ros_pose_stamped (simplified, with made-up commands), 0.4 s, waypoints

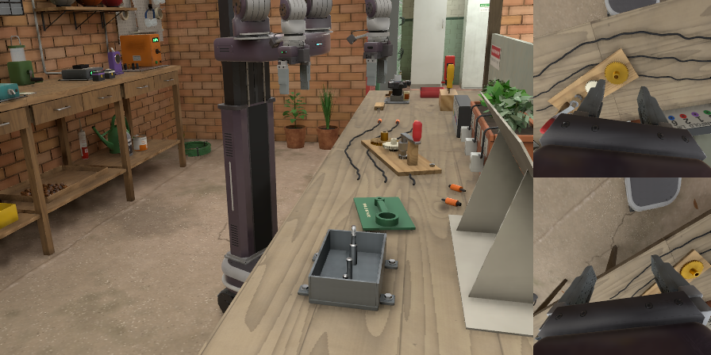R 300 -286 217, 0 0 -100, 0 100 0, 94. L 431 -19 212, -1 0 -100, 0 100 0, 56. Base. Camera 1198 -1507 416, -61 73 -30, 77 63 -4
right_pose: {position: {x: 0.3001, y: -0.2856, z: 0.2166}, orientation: {x: 0.000, y: -1.000, z: -0.001, w: 0.001}}
right_gripper: {position: 0.0940}
left_pose: {position: {x: 0.4309, y: -0.0187, z: 0.2122}, orientation: {x: 0.000, y: -1.000, z: -0.002, w: 0.004}}
left_gripper: {position: 0.0560}
base: {forward: 0.0000, left: 0.0000, turn_left: 0.000}

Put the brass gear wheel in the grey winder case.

right_pose: {position: {x: 0.2994, y: -0.2860, z: 0.2166}, orientation: {x: 0.000, y: -1.000, z: 0.000, w: 0.001}}
left_pose: {position: {x: 0.4663, y: -0.0294, z: 0.1010}, orientation: {x: 0.000, y: -1.000, z: 0.000, w: 0.001}}
